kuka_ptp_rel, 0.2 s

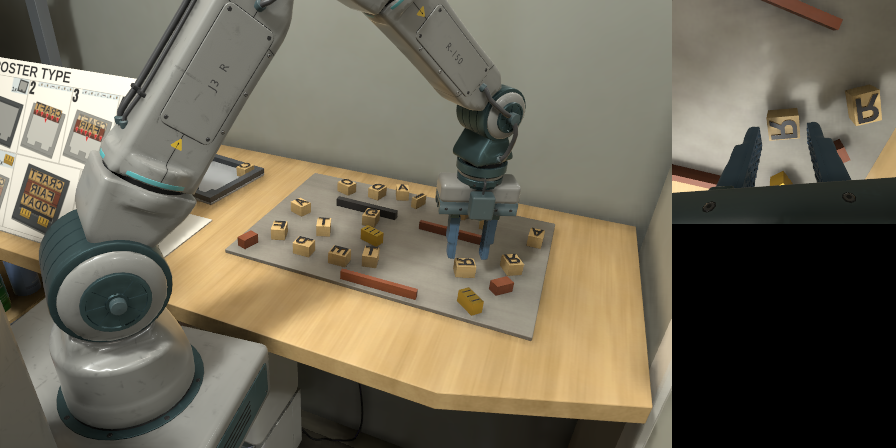R joints 43 30 -3 103 1 47 -61, 415 -360 53, -1 -1 -100, 25 -97 0, 39. Torso joints 485. Base. Camera -306 -354 503, 83 24 -51, 28 -96 2

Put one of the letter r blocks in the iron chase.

PTP_REL {A1 0.07, A2 0.96, A3 0.05, A4 0.36, A5 0.05, A6 -1.32, A7 -0.05}
